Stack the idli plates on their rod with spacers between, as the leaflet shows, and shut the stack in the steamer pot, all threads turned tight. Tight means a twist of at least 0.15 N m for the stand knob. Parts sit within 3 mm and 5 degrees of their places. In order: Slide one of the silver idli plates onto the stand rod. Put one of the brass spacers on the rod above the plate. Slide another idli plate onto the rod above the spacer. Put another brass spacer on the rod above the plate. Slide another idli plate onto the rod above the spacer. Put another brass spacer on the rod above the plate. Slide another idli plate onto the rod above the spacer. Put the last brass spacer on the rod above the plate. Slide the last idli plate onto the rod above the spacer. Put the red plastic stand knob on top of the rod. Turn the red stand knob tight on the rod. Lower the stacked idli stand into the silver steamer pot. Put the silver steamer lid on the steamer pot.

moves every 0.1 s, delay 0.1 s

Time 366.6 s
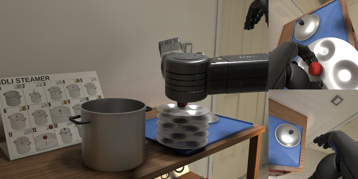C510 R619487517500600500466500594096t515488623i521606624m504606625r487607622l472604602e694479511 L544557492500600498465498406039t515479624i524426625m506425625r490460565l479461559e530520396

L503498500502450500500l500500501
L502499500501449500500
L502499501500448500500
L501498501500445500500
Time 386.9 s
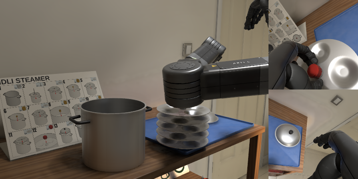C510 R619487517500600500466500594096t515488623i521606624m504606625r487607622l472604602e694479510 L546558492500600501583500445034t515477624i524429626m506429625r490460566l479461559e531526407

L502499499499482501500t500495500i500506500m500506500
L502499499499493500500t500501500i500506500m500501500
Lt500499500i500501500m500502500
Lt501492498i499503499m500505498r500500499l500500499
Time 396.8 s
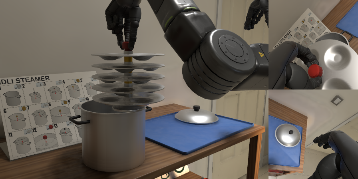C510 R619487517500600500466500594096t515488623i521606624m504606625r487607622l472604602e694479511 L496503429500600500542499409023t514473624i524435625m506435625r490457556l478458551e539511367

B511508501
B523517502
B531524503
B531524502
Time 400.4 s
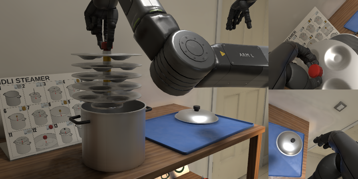C510 R604487525501600500465500594096t515488623i521606624m504606625r487607622l472604602e679479520 L481504437500600500542499409023t515473624i524435625m506435625r490457556l478458551e524511375

hold
hold
hold
hold
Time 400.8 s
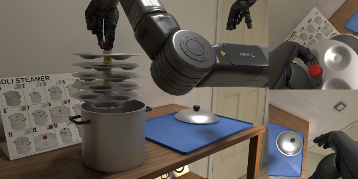C510 R604487526500600500466500594096t515488623i521606624m504606625r487607622l472604602e679479520 L482504437500600500542499409023t515473624i524435625m506435625r490457556l478458551e524511375

hold
hold
hold
hold
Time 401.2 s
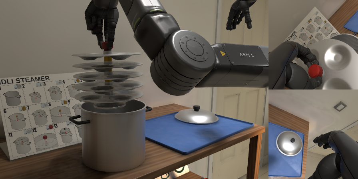C510 R604487526500600500466500594096t515488623i521606624m504606625r487607622l472604602e679479520 L482504437500600500542499409023t515473624i524435625m506435625r490457556l478458551e524511375

hold
hold
Lt503467487m500514494
hold
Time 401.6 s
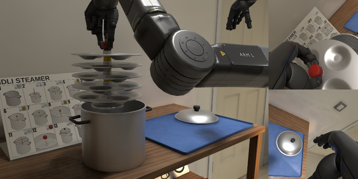C510 R604487526501600500466500594096t515488623i521606624m504606625r487607622l472604602e679479520 L481504437500600500542499409023t515473624i524435625m506435625r490457556l478458551e524511375

hold
hold
L502494502
L502495505
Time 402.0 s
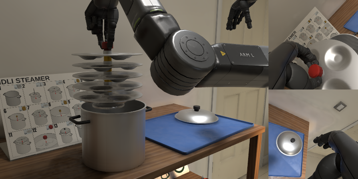C510 R604487526500600500465500594096t515488623i521606624m504606625r487607622l472604602e679479520 L482504437500600500542499409024t515473624i524435625m507435625r490457556l478458551e524511375

L503495510
L503495515
L504494522
L504494527
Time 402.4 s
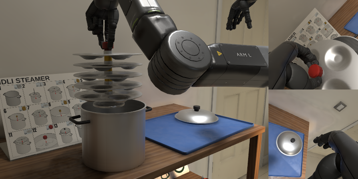C510 R604487525501600500465500594096t515488623i521606624m504606625r487607622l472604602e679479520 L482504441500600499542499409024t515473624i524435625m507434625r490457556l478458551e523511378

L503495530500499500500
L503495531
L504495532
L504495531
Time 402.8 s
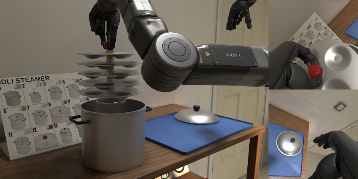C510 R604487526501600500466500594096t515488623i521606624m504606625r487607622l472604602e679479520 L482504454501600499543499410024t515473624i524435625m507434625r490457556l478458551e520511387

L504497529
L504501526
L504509519500499501500
L503515512
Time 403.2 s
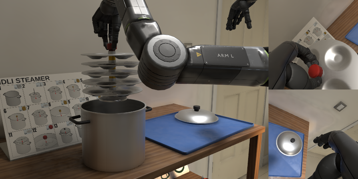C510 R604487526501600500466500594096t515488623i521606624m504606625r487607622l472604602e679479520 L482506465501600499543499410024t515473624i524435625m507434625r490457556l478458551e517512397

L502519504
L502520500
L503521498
L503521499
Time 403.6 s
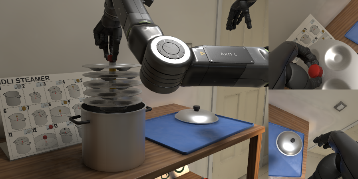C510 R604487526501600500465500594096t515488623i521606624m504606625r487607622l472604602e679479520 L482516468500600499544499410024t515473624i524435625m507434625r490457556l478458551e518513391

L503521499
L502521499
L502522499
L502523499
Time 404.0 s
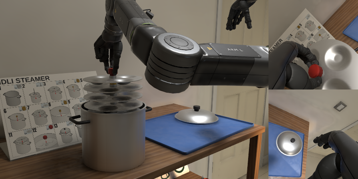C510 R604487526501600500465500594096t515488623i521606624m504606625r487607622l472604602e679479520 L482526468500600499544499410024t515473624i524435625m507434625r490457556l478458551e521511383

L502523498
L502523498
L502523499e504499491
L502523499e503501493
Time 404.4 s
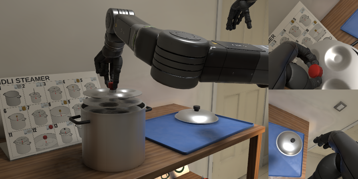C510 R604487526501600500466500594096t515488623i521606624m504606625r487607622l472604602e679479520 L482538467500600499544499410024t515473624i524435625m507434625r490457556l478458551e524509378

L502522500
L502521499
L502519499
L502515499
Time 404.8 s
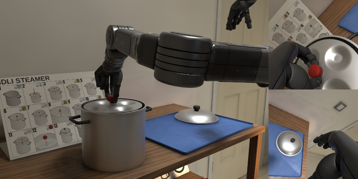C510 R604487526501600500465500594096t515488623i521606624m504606625r487607622l472604602e679479520 L482549468500600499544499410024t515473624i524435625m507434625r490457556l478458551e525509376

L502509500
L502505499
L503502499
L503500499
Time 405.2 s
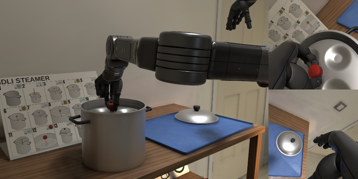C510 R604487526501600500466500594096t515488623i521606624m504606625r487607622l472604602e679479520 L482555468500600499544499410024t515473624i524435625m507434625r490457556l478458551e525508375

L502498499
hold
hold
L502495500
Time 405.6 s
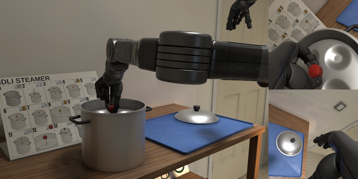C510 R604487526501600500466500594096t515488623i521606624m504606625r487607622l472604602e679479520 L482557467500600499544499410024t515473624i524435625m507434625r490457556l478458551e525508375

hold
L502496499
L502496499
L502497499
L502497500
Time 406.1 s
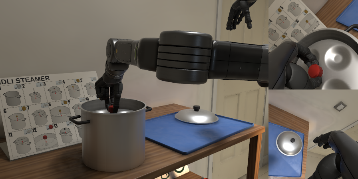C510 R604487526500600500465500594096t515488623i521606624m504606625r487607622l472604602e679479520 L482557467500600499544500410024t515473624i524435625m507435625r490457556l478458551e525508375

hold
L502498500
hold
L502499500
L502500501
L502501501
L502503501
hold
